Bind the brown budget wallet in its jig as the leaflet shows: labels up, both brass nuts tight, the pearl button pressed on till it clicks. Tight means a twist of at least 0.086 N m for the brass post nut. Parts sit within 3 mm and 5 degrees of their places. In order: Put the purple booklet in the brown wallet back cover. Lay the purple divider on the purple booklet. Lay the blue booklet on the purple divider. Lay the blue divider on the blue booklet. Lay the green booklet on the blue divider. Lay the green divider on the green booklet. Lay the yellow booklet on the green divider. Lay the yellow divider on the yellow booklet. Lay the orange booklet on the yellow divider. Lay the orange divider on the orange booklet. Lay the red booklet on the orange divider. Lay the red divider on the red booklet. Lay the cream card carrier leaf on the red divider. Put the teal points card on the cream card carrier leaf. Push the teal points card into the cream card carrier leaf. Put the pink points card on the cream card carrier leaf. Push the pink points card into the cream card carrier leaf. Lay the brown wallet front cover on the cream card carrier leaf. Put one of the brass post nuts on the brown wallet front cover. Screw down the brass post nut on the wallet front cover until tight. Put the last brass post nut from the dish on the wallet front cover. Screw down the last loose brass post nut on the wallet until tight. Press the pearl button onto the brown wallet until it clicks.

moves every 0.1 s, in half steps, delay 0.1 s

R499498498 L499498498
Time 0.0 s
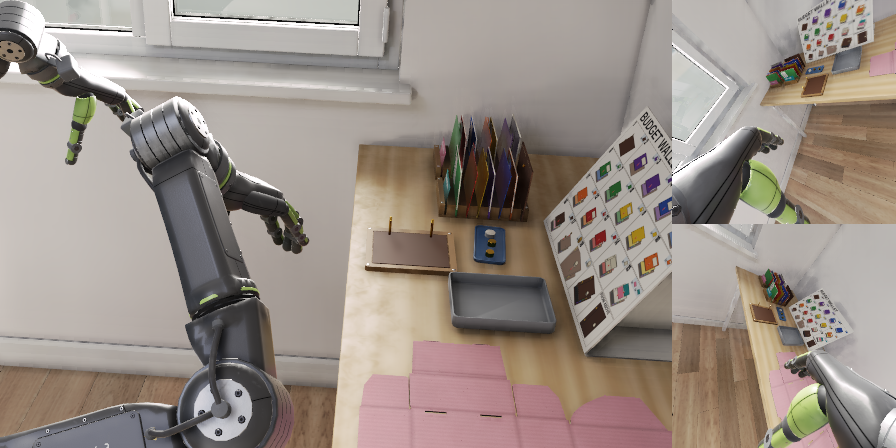C530 R484635464500600500572500569096t515488623i521606624m504606625r487607622l472604602e490629388 L424633533500600500428500431096t515512623i521394624m504394625r487393622l472396602e346629535

R499494498 L499494498
R499486498e500488500 L499486498e500488500
R497474499e500476500 L497474499e498476501
R497464499e500466500 L497462499e498466501
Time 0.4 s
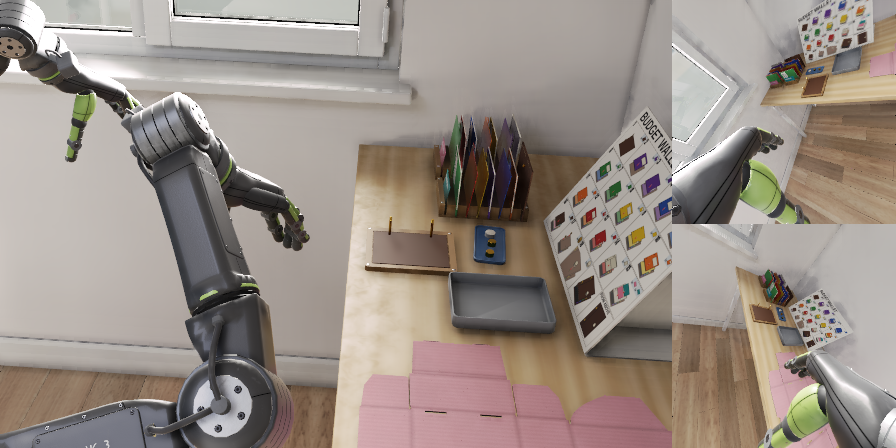C530 R484632464500600500572500569096t515488623i521606624m504606625r487607622l472604602e490626388 L424631533500600500428500431096t515512623i521394624m504394625r487393622l472396602e346626535

R497454499e499458503 L497454499e502460499
R499448498e499454503 L499448498e504454499
R499448498e499454503 L499450498e502454499
R499452498e498456501 L499452496e502456499
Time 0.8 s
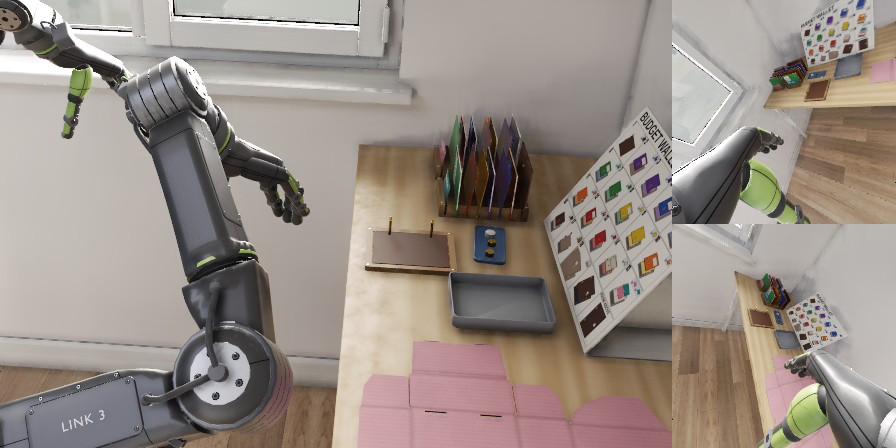C530 R484623464500600500572500569096t515488623i521606624m504606625r487607622l472604602e489619388 L424621533500600500428500431096t515512623i521394624m504394625r487393622l472396602e346619534

R497458499e500460500 L499458496e500460500
R497460499e500462500 L499458498e500460500
R499460498e502462499 L497460499e500462500
R499458498e500462500 L497460499e500462500
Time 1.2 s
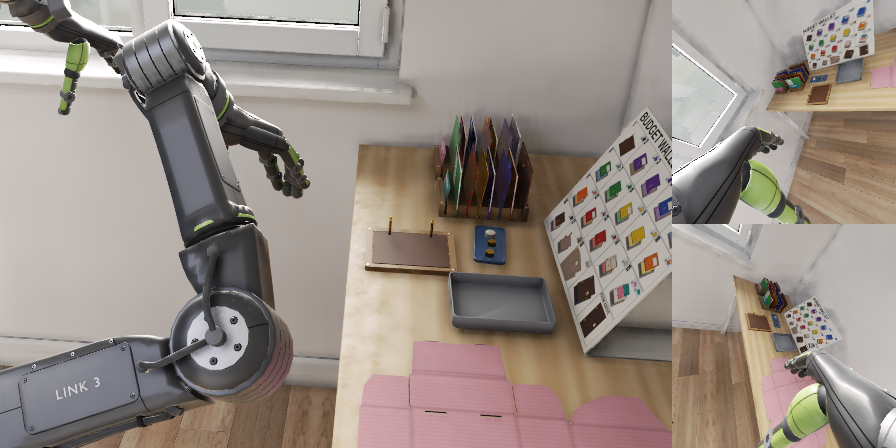C530 R484614464500600500572500569096t515488623i521606624m504606625r487607622l472604602e489610388 L424612533500600500428500431096t515512623i521394624m504394625r487393622l472396602e346610534

R499460496e500464500 L497460499e500464500
R497462497e500464500 L499460498e500464500
R499464498e502464499 L499464498e501466502
R499458498e502460499 L499460498e501460502
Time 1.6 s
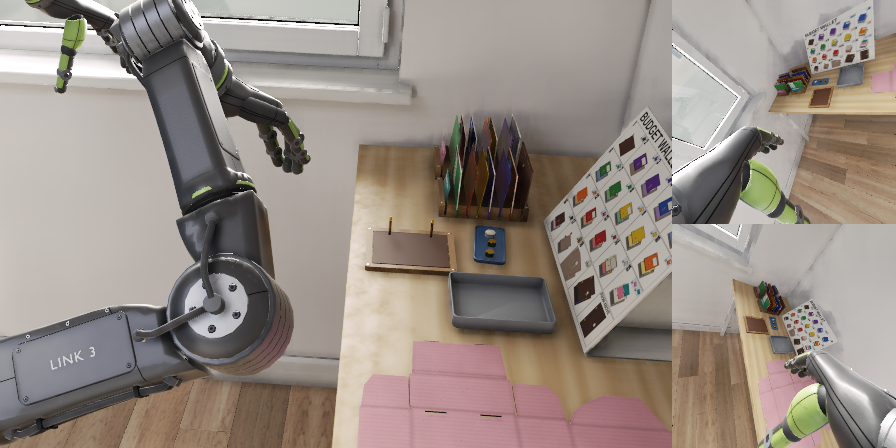C530 R484606464500600500572500569096t515488623i521606624m504606625r487607622l472604602e489601388 L424604533500600500428500431096t515512623i521394624m504394625r487393622l472396602e346602534

R499454498e500456500 L497454499e500456500
R497454499e500458500 L497452497e500456500
R497456497e501458502 L497454497e502458499
R497458497e500460500 L499458498e500460500
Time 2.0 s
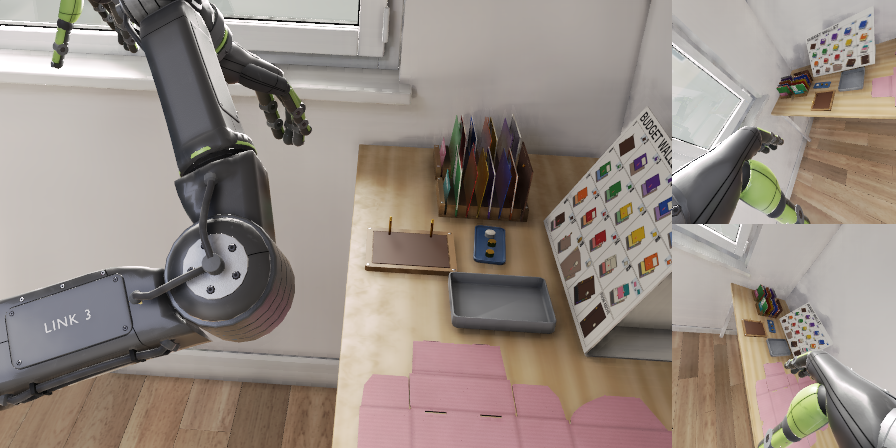C530 R484597464500600500572500569096t515488623i521606624m504606625r487607622l472604602e489592388 L423595533500600500428500431096t515512623i521394624m504394625r487393622l472396602e346592534

R499462498e502464499 L499464498e500464500
R499472498e504470499 L499474498e497470503
Re503484497 L499486498
hold
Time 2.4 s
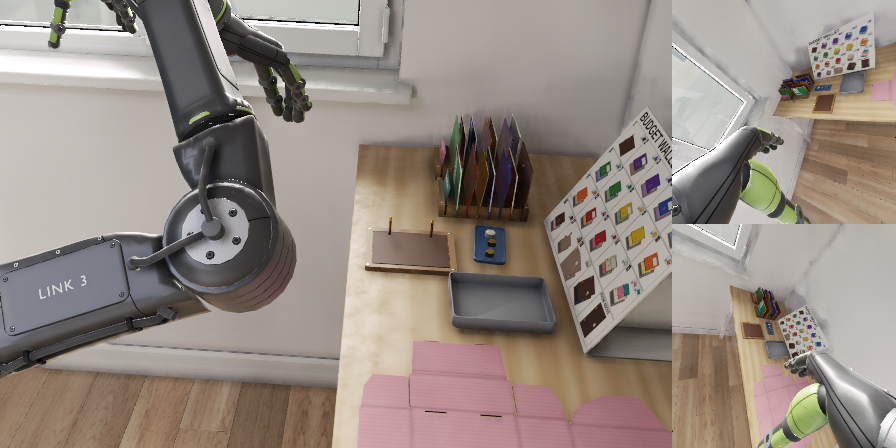C530 R484590464500600500572500569096t515488623i521606624m504606625r487607622l472604602e490583387 L424588533500600500428500431096t515512623i521394624m504394625r487393622l472396602e345584535

hold
hold
hold
hold
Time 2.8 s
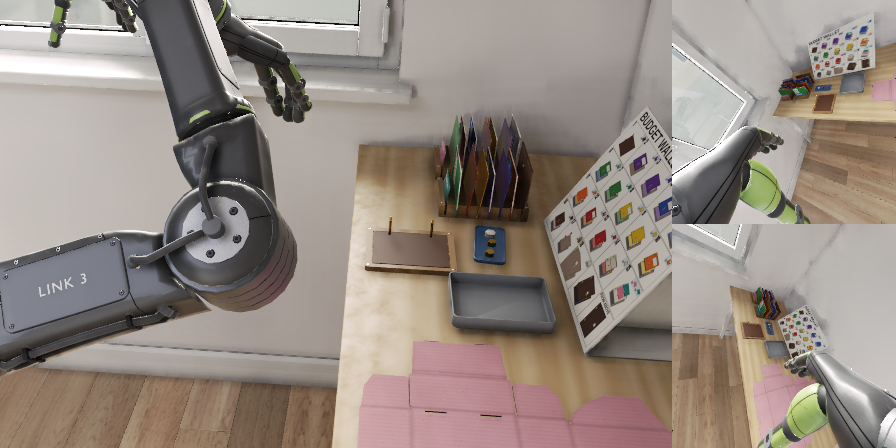C530 R484590464500600500572500569096t515488623i521606624m504606625r487607622l472604602e490584387 L424588533500600500428500431096t515512623i521394624m504394625r487393622l472396602e346584535

Rm500497500
Ri498500500m500480498r500487501l500497502
Ri496500500m501453483r500460494l502476507
Ri495500500m502444459r502439468l506444494
Rm502460454r503449451l507439465
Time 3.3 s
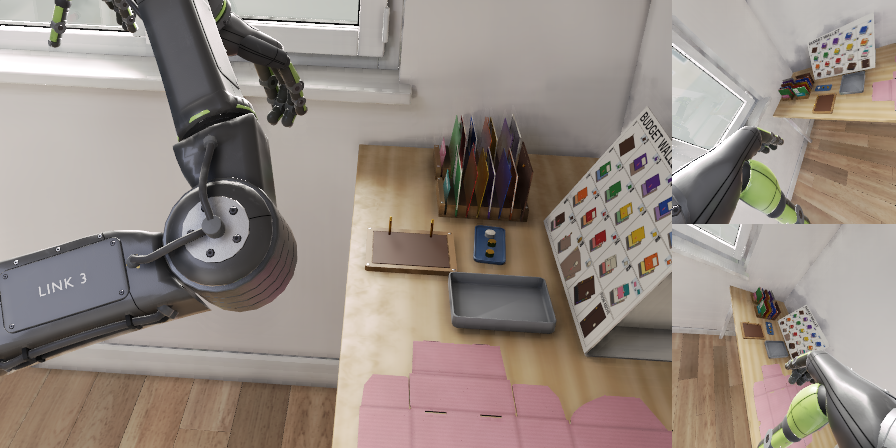C530 R484590464500600500572500569085t515488623i518605624m505570616r487578620l473589608e490584387 L424588533500600500428500431096t515512623i521394624m504394625r487393622l472396602e346584535

Ri498500500m501484467r502475453l504462454
Rr501495474l501490464
Rm500500496l500501488
Rt500502501i500498501l501501495
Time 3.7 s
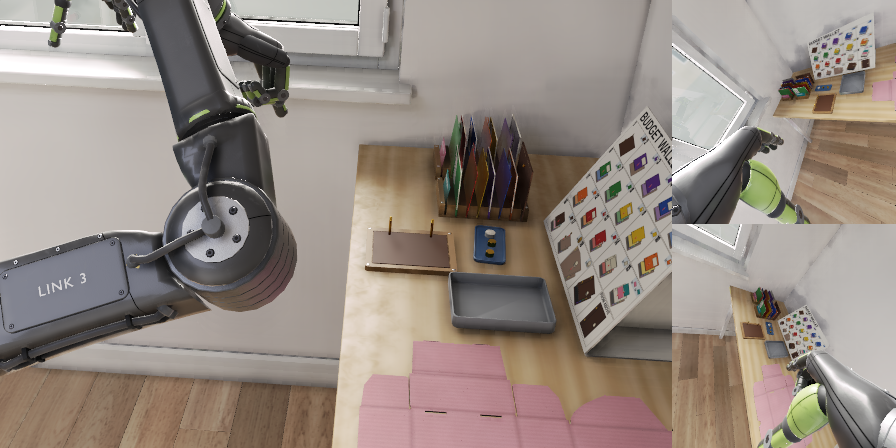C530 R484590464500600500572500569072t515488623i516605624m506543575r490540568l478538563e490584387 L424588533500600500428500431096t515512623i521394624m504394625r487393622l472396602e346584535

R499508498502504499500t500512501i500489501r500500499
R502524495503508501500e501500480
R505552491505516502500t500513501i499486501e501498461
R510576487508526503500i499487500e506514457
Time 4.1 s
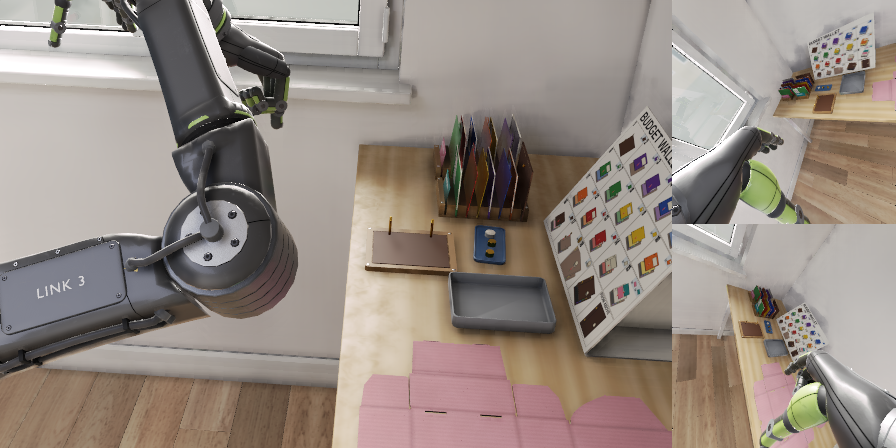C530 R485597463499600502577499564053t515501626i515593625m506544575r490540566l479539560e490584383 L424588533500600500428500431096t515512623i521394624m504394625r487393622l472396602e346584535

R512594487509530505500t500505499i500487500e511536468
R514602488509532505500t500509500i500490500e513548473
R514604488509534505500t500510500i500488500
R512604487510534504500t500510500i500488500 L497498499
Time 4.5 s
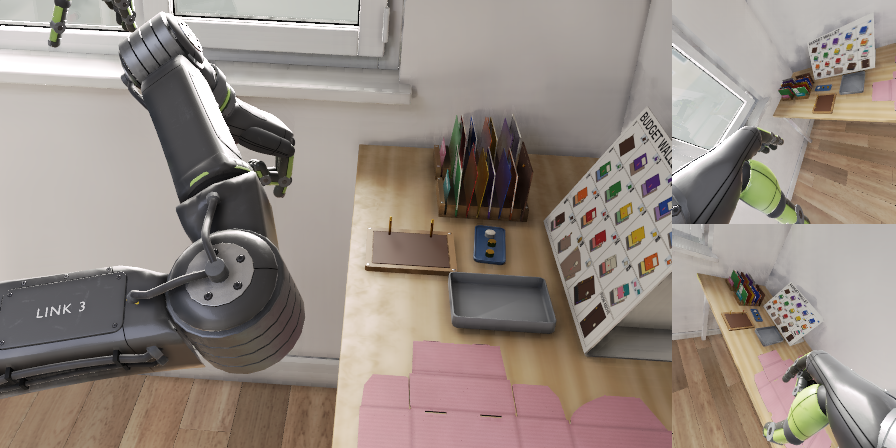C530 R488615461497600508588499547039t515508625i515579626m506544575r490540566l479539560e492590378 L424588533500600500428500431096t515512623i521394624m504394625r487393622l472396602e346584535

R512602487510532504500t500508500i500487500
R510596487509530505500t500509500i501487500
R509576490506524504500t500509500i501488500
R506552493505518502500t500511500i500493500
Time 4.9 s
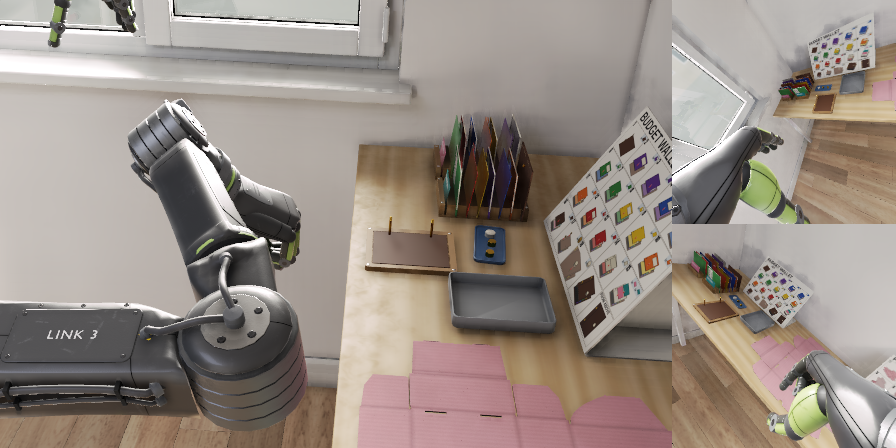C530 R490639459496599516597500524017t515521625i516562626m506543574r490540566l479539560e494602374 L424588533500600500428500431096t515512623i521394624m504394625r487393622l472396602e346584535

R500526496503510501500t500512500i500496500
R499508498t500513500
Rt500508497i501491497m500500499r500501499l500500499
Rt500500499i500499499m500500499r500501500
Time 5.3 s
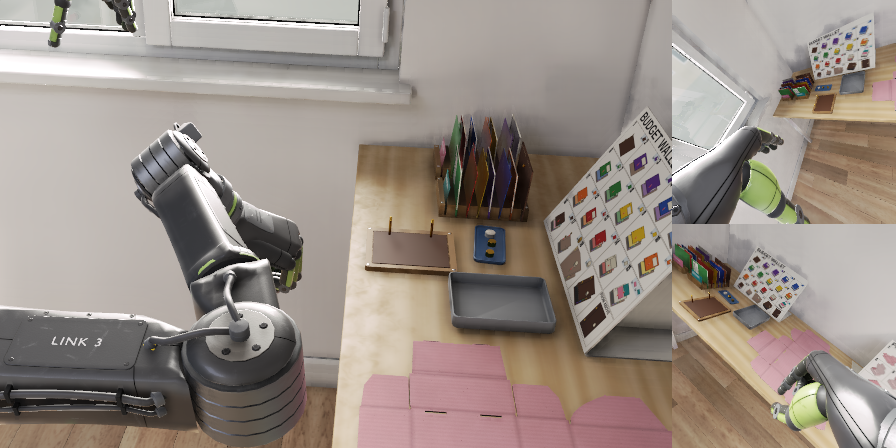C530 R491643458496598517598500519000t515535625i516556625m506544574r490540566l479539560e494604373 L424588533500600500428500431096t515512623i521394624m504394625r487393622l472396602e346584535

R497496499t500502500i500501500m501500500
Rm500500501
hold
R497494497
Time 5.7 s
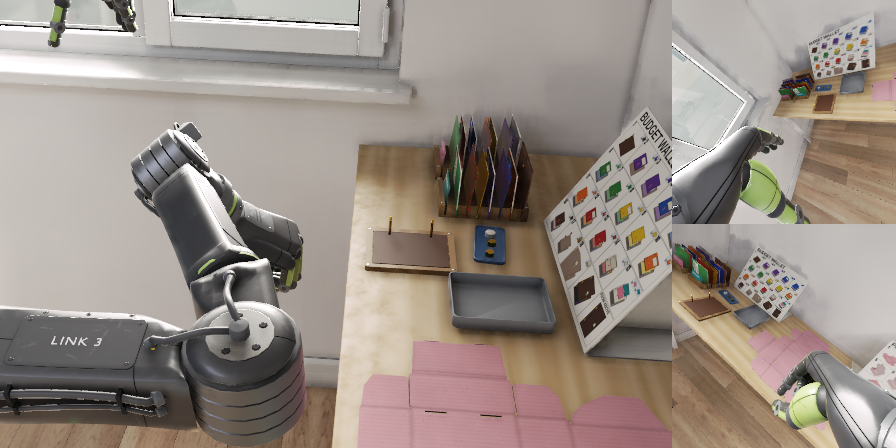C530 R491643458496598517598500519000t515536625i516557625m506544574r490541566l479539559e494604374 L424588533500600500428500431096t515512623i521394624m504394625r487393622l472396602e346584535

hold
hold
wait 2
L501502497
L506510498498502501500
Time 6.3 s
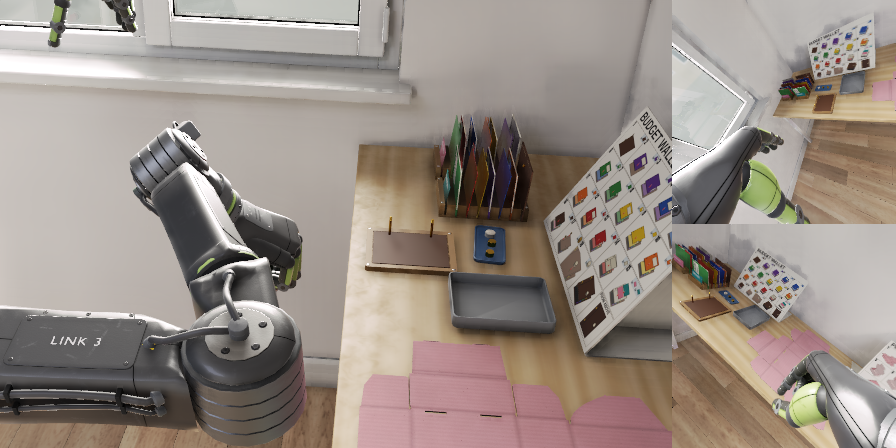C530 R491642458496598517598500520000t515536625i516557625m506544575r490541566l479539559e494604373 L424588533500600500428500431096t515512623i521394624m504394625r487393622l472396602e346584535

L512518497496504501500
L516526496494506500500
L522534496492506501500e517528506
L526542494490506502500e522536506
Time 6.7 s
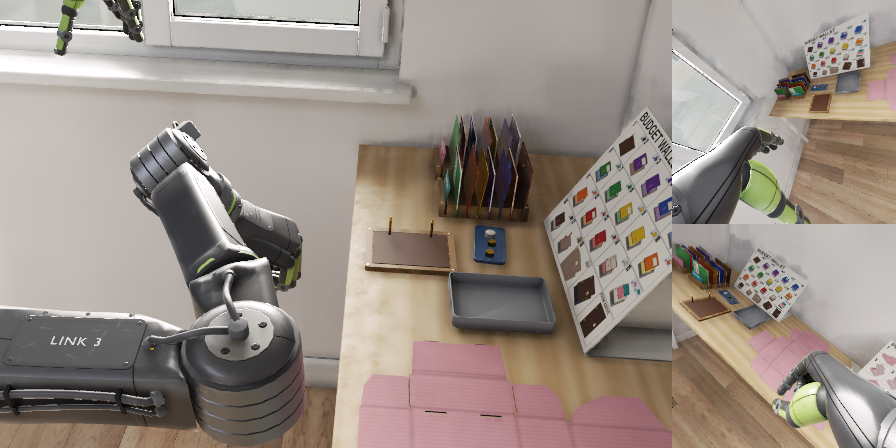C530 R491642458496598517598500520000t515536625i516557625m506544575r490541566l479539559e494604373 L427593532499600496425497434096t515512623i521394624m504394625r487393622l472396602e348588536

L529550491487508501500e524540506
L530558490486508502500e524546506
L532564487484510502500e527552504
L533572485483510500500e525558503
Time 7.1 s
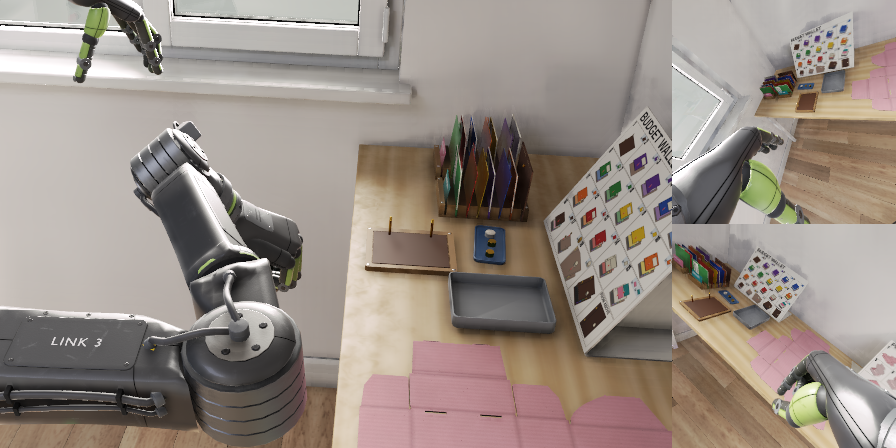C530 R491642458496598517598500520000t515536625i516557625m506544575r490541566l479539559e494604373 L433603531497599488422490438096t515512623i521394624m504394625r487393622l472396602e352595536

L535582480480510499500e526566500
Re501504502 L533588476478508500500e523572497
L533594474477508501500e521576494
Re500492500 L530598468474508500500e520578490
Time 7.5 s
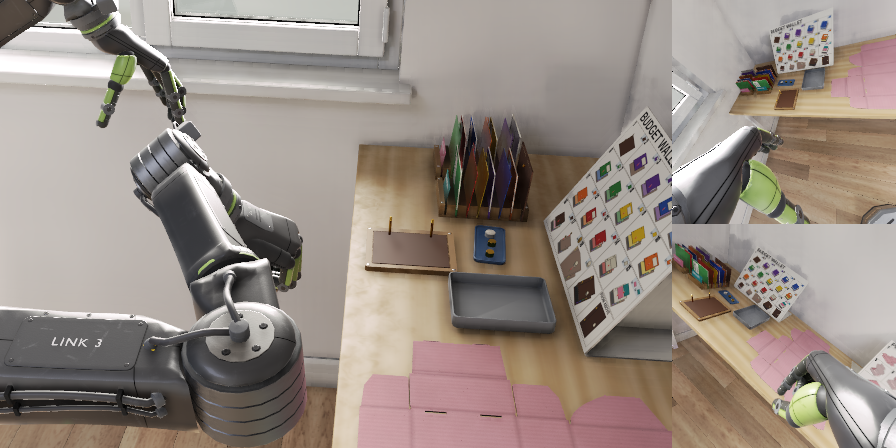C530 R491642458496598517598500520000t515536625i516557625m506544575r490541566l479539559e494604373 L440621526495596474418481446096t515512623i521394624m504394625r487393622l472396602e357609537

L526606464471508499500e517588484
L522606459471506499500e511592478
L519610456470504499500e506596472
L513614452468502500500e501598465
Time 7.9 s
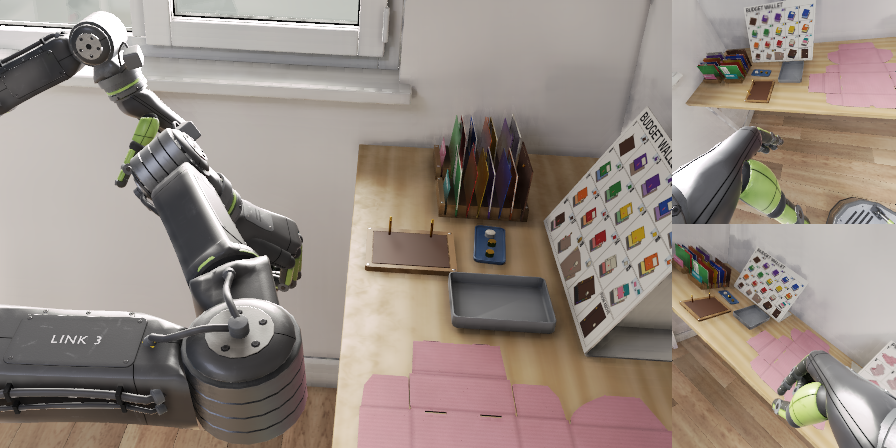C530 R491642458496598517598500520000t515536625i516557625m506544575r490541566l479539559e494603373 L447643518493589455415470456096t515512623i521394624m504394625r487393622l472396602e360627533

L509616447467500498500e494598459
L503616443467496498500e488596453
L495616439466494501500e483594447
L487614436466492501500e478592440
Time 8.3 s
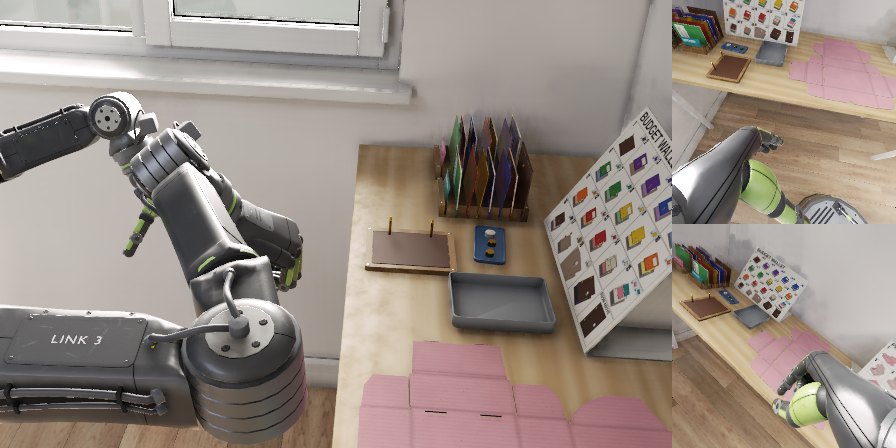C530 R491642458496598517598500520000t515536625i516557625m506544575r490541566l479539559e494603373 L449668506493575434415461465096t515512623i521394624m504394625r487393622l472396602e359648525

L483610436468490500500e471586434
L478608434468488502500e467578429
L471606432469486504500e464572426
L465602430470486506500e458566422
